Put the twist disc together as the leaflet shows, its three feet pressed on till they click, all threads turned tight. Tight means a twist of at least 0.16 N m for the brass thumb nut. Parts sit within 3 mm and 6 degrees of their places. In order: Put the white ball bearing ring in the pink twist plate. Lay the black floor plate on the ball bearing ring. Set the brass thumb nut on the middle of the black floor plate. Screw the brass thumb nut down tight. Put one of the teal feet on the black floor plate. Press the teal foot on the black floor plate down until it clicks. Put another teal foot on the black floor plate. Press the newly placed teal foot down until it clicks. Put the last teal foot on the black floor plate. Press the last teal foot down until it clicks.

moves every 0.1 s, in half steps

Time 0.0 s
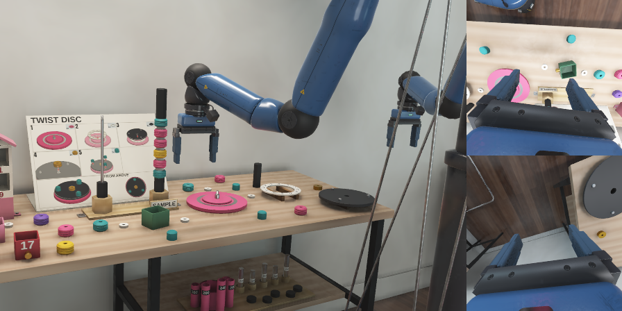C512 R660582703500600500407500463094e666533623 L480582598500600500407500463094e543541553

hold
B501501503
B505504511
B511509521
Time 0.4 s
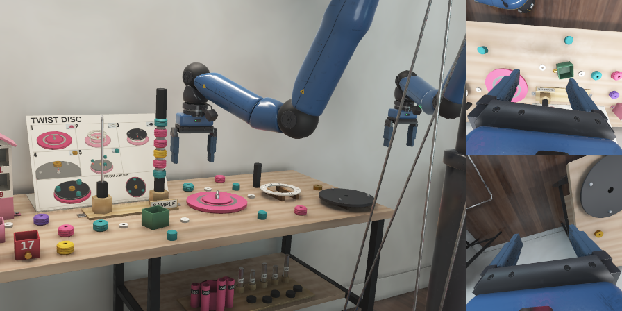C512 R655582704499600500408500461094e663533625 L478581596500600500408500461094e542541552

R496500501 B516513531
B520517540
B524520548
B527523555
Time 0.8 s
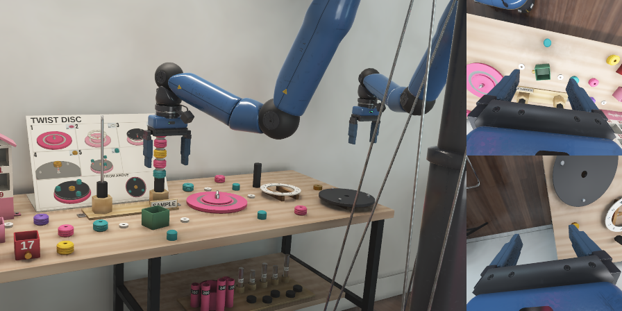C512 R620582712500600500414500449094e643533633 L459582581500600500414500449094e531541547

B528525560
B530527564
B531528566
B531528567
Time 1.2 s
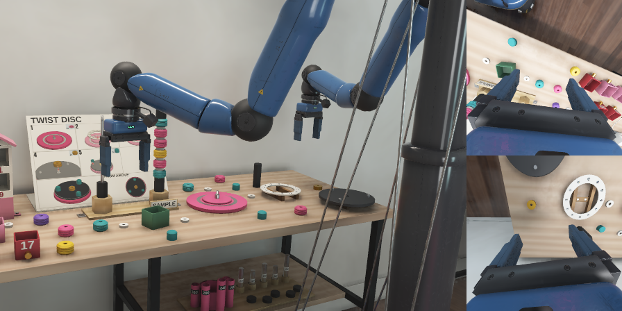C512 R569582715500600500426500433094e607533642 L437582554500600500426500433094e514541536

B530527565
B529526562
B527524557
B525521552
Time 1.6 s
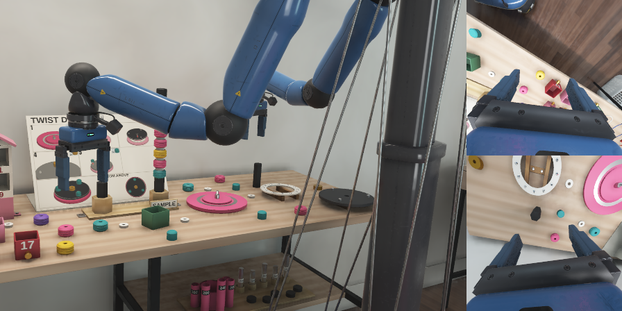C512 R520582708500600500440500420094e571533644 L421582525500600500440500420094e500541521

B521518544
B517514535
B512510525
B508506516
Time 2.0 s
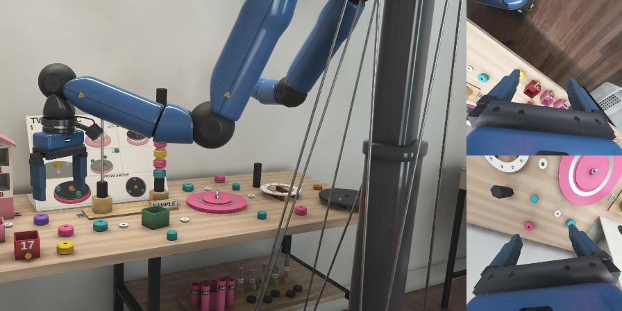C512 R495582700500600500448500414094e549533641 L415582509500600500448500414094e493541512

hold
hold
hold
hold
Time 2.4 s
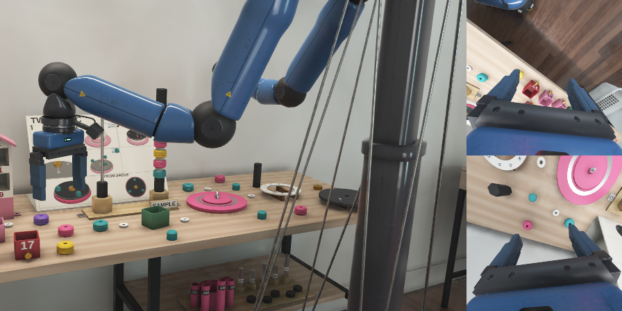C512 R495582700500600500448500414094e548533641 L415582509500600500449500414094e493541511

hold
hold
R510508492500502500500
R529518485500504500491
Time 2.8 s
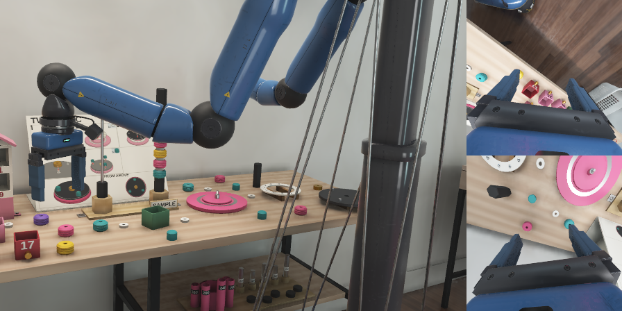C512 R496583699500600500448500415094e549533640 L415582508500600500449500414094e493541511

R555534473500508500500
R576548462500512500472
R588556456500516500500
R592560454500516500469
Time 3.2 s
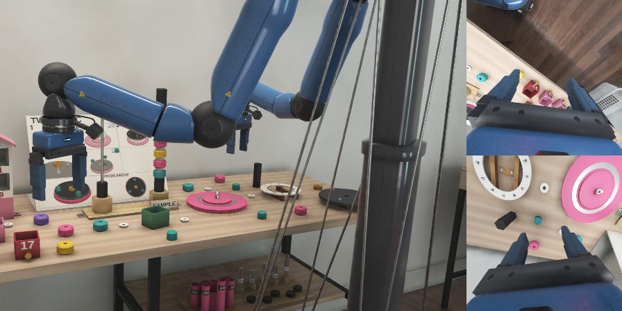C512 R514594691500600500439500420060e560541630 L415582508500600500449500414094e493541511

R592562450500516500500
R592562452500516500491
R588558454500514498500
R580552458500512498500
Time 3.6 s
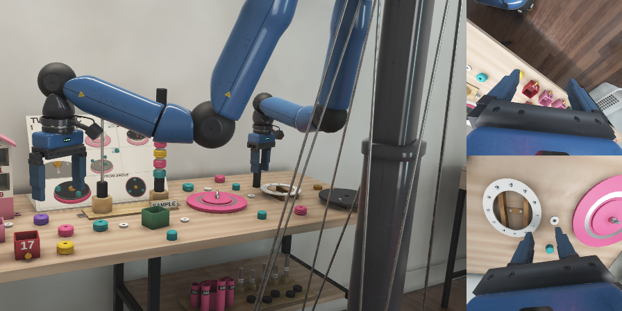C512 R534608680500600500431500428044e574546614 L415582508500600500449500414094e493541511

R559538469500510500500
R535524482500506500500
R516512493
R504504498
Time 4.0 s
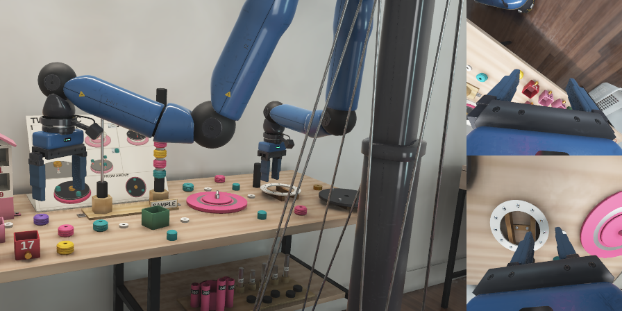C512 R541612677500600500428500431044e579547607 L415582508500600500449500414094e493541511

hold
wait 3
R502498500
hold
hold
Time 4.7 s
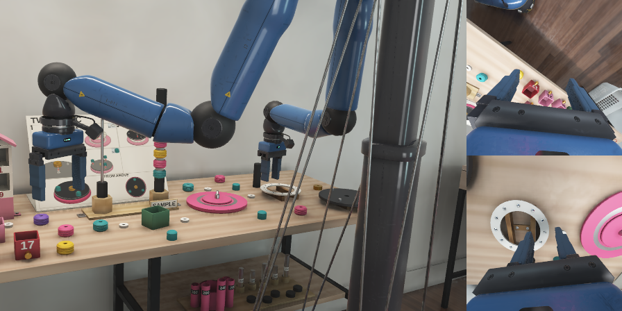C512 R541612677500600500428500431044e579547607 L415582508500600500449500414094e493541511

hold
R502512500
R502524500
R500534502
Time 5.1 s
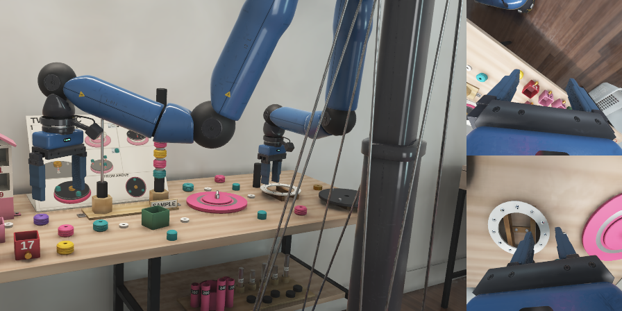C512 R541616677500600500428500431044e579547607 L415582508500600500449500414094e493541511

R500542502500500500497
R502538500
R500526500
R500512500
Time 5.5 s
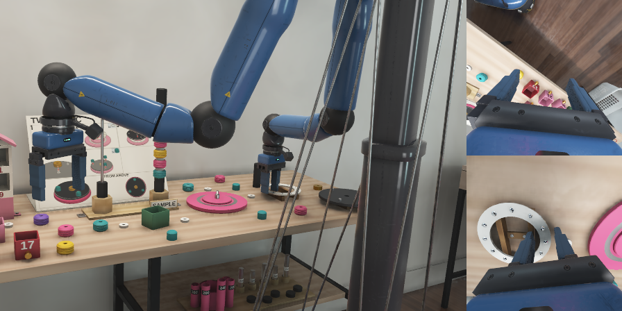C512 R541623677500600500428500431041e578547608 L415582508500600500449500414094e493541511

R500504500
hold
R500498500500500500460
hold
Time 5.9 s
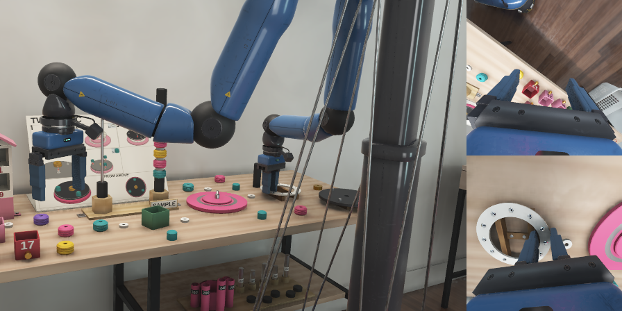C512 R541623677500600500428500431023e578547608 L415582508500600500449500414094e493541511

hold
hold
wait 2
R500484500
R492466496500502500500
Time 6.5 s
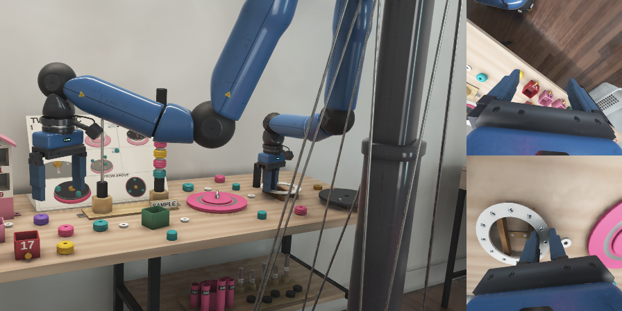C512 R541621677500600500428500431023e578547608 L415582508500600500449500414094e493541511

R465458482502508502500
R434458465504514502500
R412466452502518502500
R397474447502518502500
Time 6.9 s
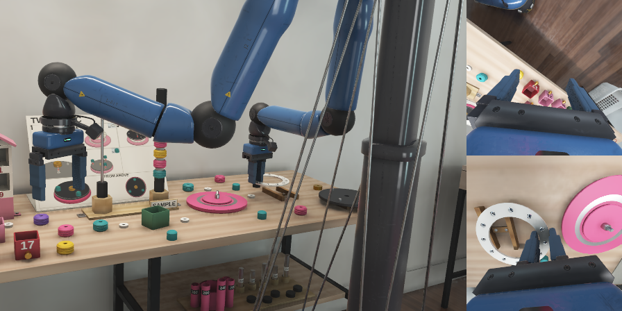C512 R525613669499600502420501439023e578547607 L415582508500600500449500414094e493541511

R393478445500520502500
R393482445500520502500
R393490443498520500500
R391496445496520500500
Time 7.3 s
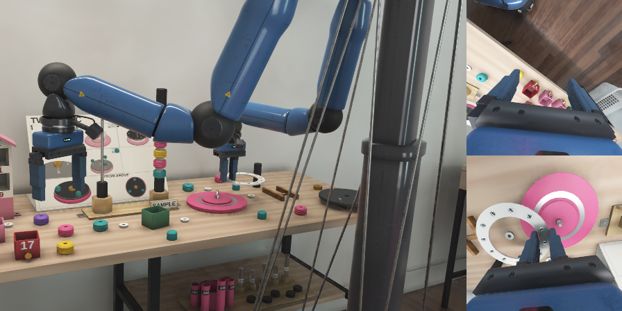C512 R501610656500600502412501452023e570546611 L415582508500600500449500414094e493541511

R397506449496520500500
R408516456496518500500
R432518469498512500500
R459512482500508500500
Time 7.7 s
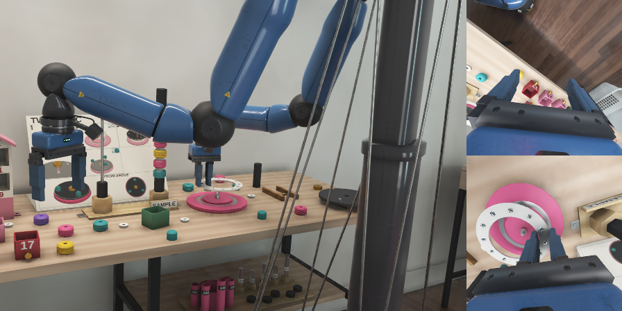C512 R483613647500600500407500463023e557543615 L415582508500600500449500414094e493541511

R482508493
R494506500
R500504502
R502502500
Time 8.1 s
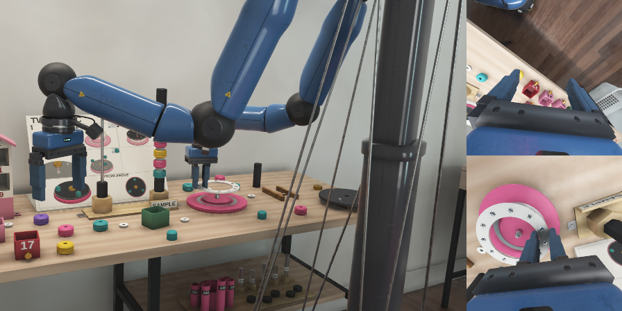C512 R482614647500600500407500464023e554542615 L415582508500600500449500414094e493541511

hold
hold
hold
R502512500498500502500
